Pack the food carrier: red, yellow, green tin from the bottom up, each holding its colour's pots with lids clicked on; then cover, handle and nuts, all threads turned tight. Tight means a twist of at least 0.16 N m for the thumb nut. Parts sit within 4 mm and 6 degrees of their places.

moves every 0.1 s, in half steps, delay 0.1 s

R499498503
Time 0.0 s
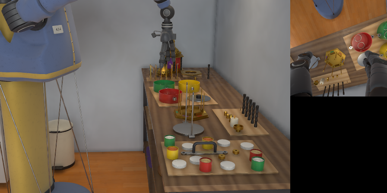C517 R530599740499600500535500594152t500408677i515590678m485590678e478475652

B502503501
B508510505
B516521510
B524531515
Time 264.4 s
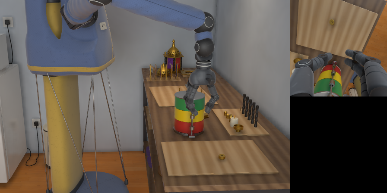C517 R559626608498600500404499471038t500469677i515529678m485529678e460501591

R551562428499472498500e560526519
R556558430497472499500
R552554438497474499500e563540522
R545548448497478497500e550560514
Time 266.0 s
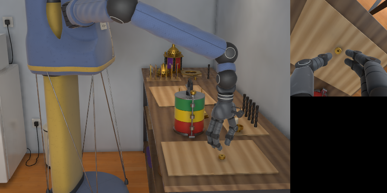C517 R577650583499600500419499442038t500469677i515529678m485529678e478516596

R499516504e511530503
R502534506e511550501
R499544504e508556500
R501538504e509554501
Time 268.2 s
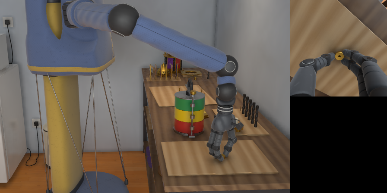C517 R578663584499600500419499442019t500478677i515521678m485518678e480528596

Rt500503499i500497499m500498499
Rt500507498i500495499m500497499
R499496503t500508497i500494498m500498498
R496486501t500507498i500495499
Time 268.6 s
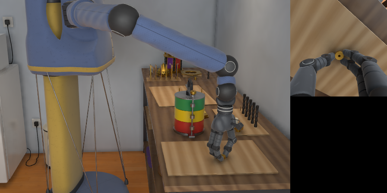C517 R577663583499600500419499442017t500480676i515521678m485516678e480528596

R498472507
R501452529i500494498
R503440556
R504436580
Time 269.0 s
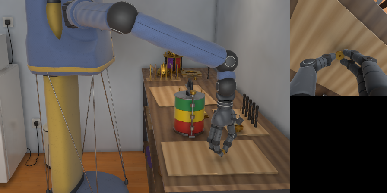C517 R578657587499600500419499442016t500480676i515522678m485516677e478526595

R507436596500498500500
R509436602
R509436602e519470513
R507436603503498501500
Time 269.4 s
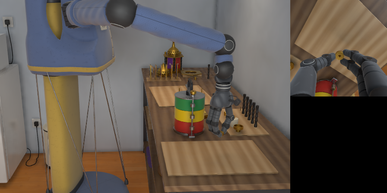C517 R580644606500600499419499441016t500480676i515522678m485516677e477521595

R504438601
R507438603501498502500
R507436603e533458525
R505436603e532446528
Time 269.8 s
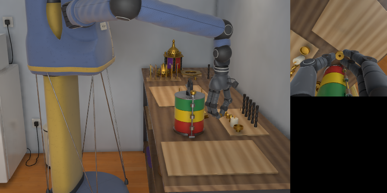C517 R581630630500600499420499440016t500480676i515522678m485516677e483511599

R499434603503498501500e530448528
R494436600e525456526
R489434600500498500500e524444530
R483434600500498500500e522446531
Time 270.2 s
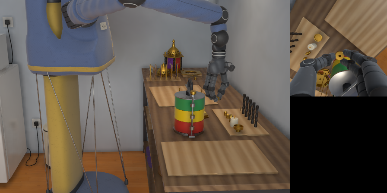C517 R581618648500600499421499439016t500480676i515522678m485516677e487503604

R477434599e516456524
R467436594503498501500e510450524
R457436589e501438525
R442438583501498502500e492448515
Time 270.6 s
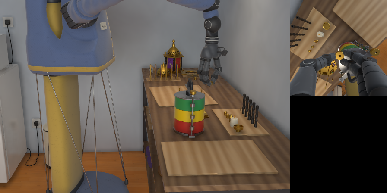C517 R576605668500600499422499438016t500480676i515522678m485516677e490490609

R430440576e485466505
R421444569e478476496
R417454564503498501500e476476497
R422486560e481464506
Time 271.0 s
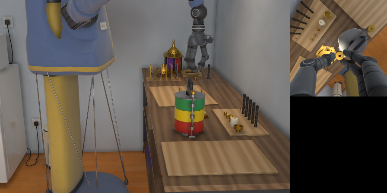C517 R559593684500600499422500437016t500480676i515522678m485516677e485479611

R432524551i500493498m500499500e496480508
R458556534e513514502
R485568513e519538494
R496558501
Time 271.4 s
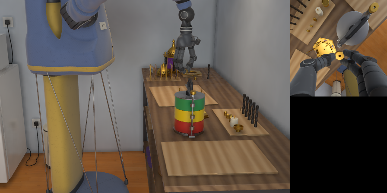C517 R550600691500600499423499437016t500480676i515522678m485516678e486476613

R498536501
R497512503
hold
hold
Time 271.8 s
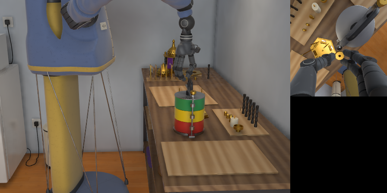C517 R550607691499600500422499437016t500480676i515522678m485516678e488481612

R499498503
hold
hold
hold
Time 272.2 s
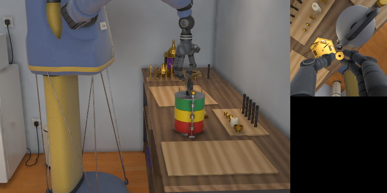C517 R550608691499600500422499437016t500480676i515522678m485516678e488482612

R499498503
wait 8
R497496503
hold
hold
R499496503
hold
R501496502
R508494493
R516494484
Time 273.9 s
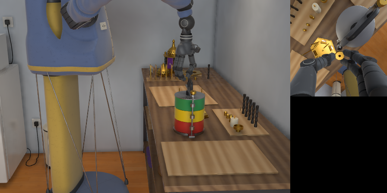C517 R551607690499600500422499437016t500480676i515522678m485516678e488482612

R514498485
R508504491
R502508499
R501510502
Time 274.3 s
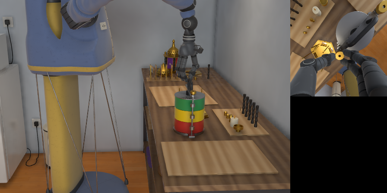C517 R553608688499600500422499437016t500480676i515522678m485516678e488483611

R499512503
R499512503
hold
hold
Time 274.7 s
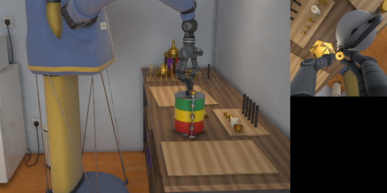C517 R553611688499600500422499437016t500480676i515522678m485516678e489484611

hold
hold
R499498503500540500500t500506498i500491497e499506496
R500498500500580500500t500507498m500498500
R500496500500596500500i500491497e498516492
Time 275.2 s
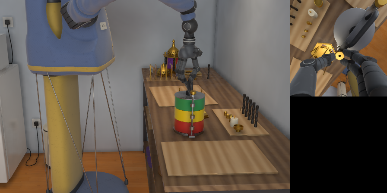C517 R553611688499600500412499452016t500480676i515521678m485516678e489484611

R498496501500598500500
R498498501500600500500t500508497e494518487
R496498499502600499500
R496496499500598500500e495518489
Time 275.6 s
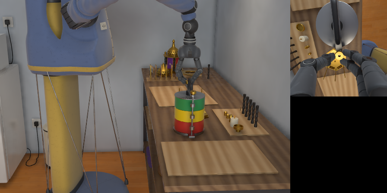C517 R554611687499600501405499531016t500479677i515520678m485515678e488488609

R494498500500600500500e495514491
R494498502500596500500
R492496502500568500500
R492496502501532502500t500508497i500494498m500501500
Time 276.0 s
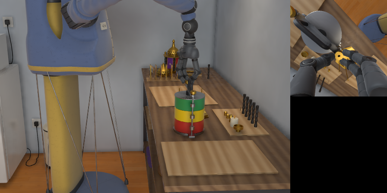C517 R554611687500600501439500580016t500479677i515520678m485514678e488490608

Rt500503499i500498499m500501500
R495496504500498500500t500499500i500501500
R495488504t500498500i500502500m500502500
R494478502t500502499i500501500m500501500
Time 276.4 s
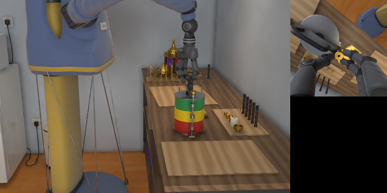C517 R553610687500600501445499583020t500476677i515521678m485516678e487491608

R498472501t500507498i500498499m500497499e492486500
R500476500500496500500i500496499m500496499
R503484501498466501500t500505498m500496499
R503492503498428501500t500500501i500501501m500500501
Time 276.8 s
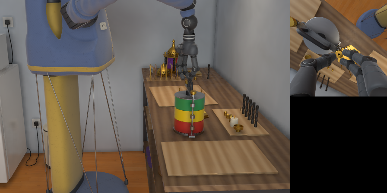C517 R553606686500600501442499581012t500482676i515519677m485514677e486488608

R502496506498406501500t500502501i500498501m500497501e504490507
R500498506500402500500i500497501m500497501
R500496506500400500500t500504500i500496500m500495500e502488506
R497498505500400500500t500504500i500495500m500495500
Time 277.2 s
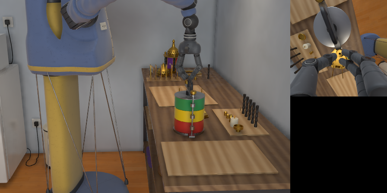C517 R554606687499600501402499519006t500485676i515516678m485511678e487485610

R498496507500408500500t500504500i500495500e502488506
R497498505499446498500t500504500i500495500
Rt500504500i500495500
Ri500495500
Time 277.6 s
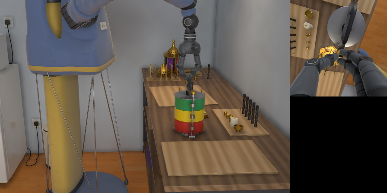C517 R554606687499600500403500477000t500489676i515511678m485507678e487483611

R499496503t500501500i500499500m500498500
R499496503500484500500t500503499i500497499m500496499
R497496505500450500500t500506497i500496498m500494497
R498496507500422500500t500507497i500495498e502492506
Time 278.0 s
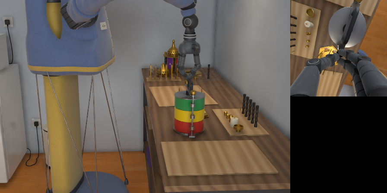C517 R554606688499600500408500462000t500492676i515507677m485505678e487483611

R498496507498408501500t500504498i500497499m500497498
R496496508497402499500t500501500i500501500m500499500
R495498506499400498500i500501500m500499500e496492501
R494498502500402500500
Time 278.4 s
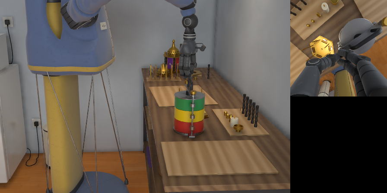C517 R554606689500600500446500416000t500493676i515507677m485506678e488481612

R494496502500400500500e497490505
R495496504500400500500
R495496504500400500500e497490503
R494498502498400501500
